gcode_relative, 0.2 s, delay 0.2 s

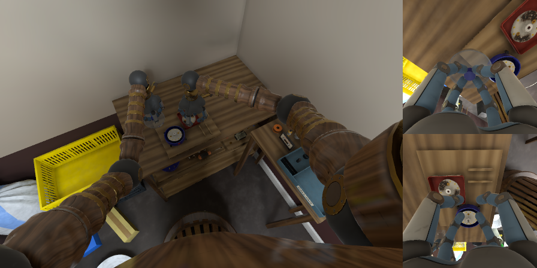R 686 -90 142, 0 0 -100, -87 49 0, 47, tips 0 -34 179, 34 0 179, 0 33 179, -33 0 179. L 751 125 127, 1 0 -100, 31 -95 0, 24, tips 0 21 177, 21 0 177, 0 -23 178, -23 0 178. Camera 104 -15 1009, 48 -10 -87, -20 -98 0

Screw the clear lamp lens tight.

T1 G91 G1 X8.1 Y-38.1 Z7.6 A0.0 B0.0 C0.0 S47.8
T2 G91 G1 X-27.7 Y-30.3 Z-2.8 A0.0 B0.0 C0.0 S8.7
